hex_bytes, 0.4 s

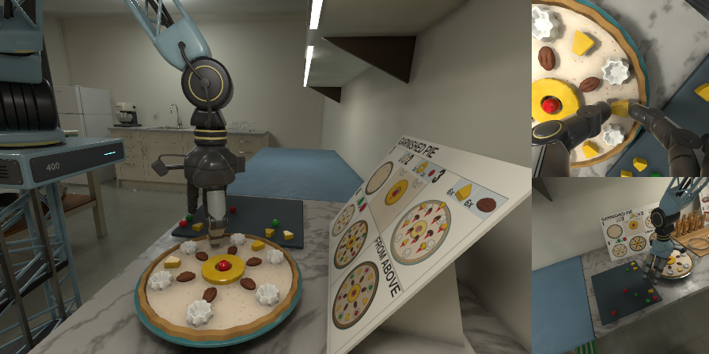R -102 233 446, -1 100 0, -37 -1 93, 20, tips 0 -23 176, 30 115 165, 0 20 178, -30 117 164. Camera 305, 1 25 97, 100 -3 0

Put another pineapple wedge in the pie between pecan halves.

7FE7FE83B800800800F72800800800800800800800800800800800800
